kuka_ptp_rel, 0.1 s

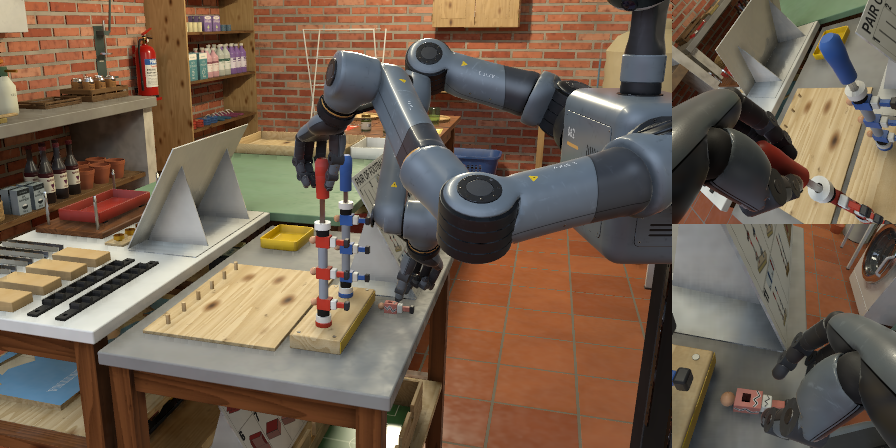R joints 104 43 -127 111 -88 75 29, 399 -197 48, 33 -9 -94, -54 -84 -11, 16, tips 17 24 123, 26 69 125, 6 44 74, -13 40 66. L joints 70 35 -45 105 69 -78 20, 561 -76 314, 2 -3 -100, -55 83 -3, 15, tips 17 -33 123, 25 -63 124, 6 -64 124, -14 -59 121. Torso joints 611. Base. Camera 520 1105 586, 2 -96 -29, -100 -2 0

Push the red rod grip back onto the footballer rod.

R: GRIP(16.1)
L: PTP_REL {A1 -0.42, A2 -0.07, A3 -0.39, A4 0.09, A5 -0.48, A6 0.42, A7 0.02}
L: GRIP(0.0)
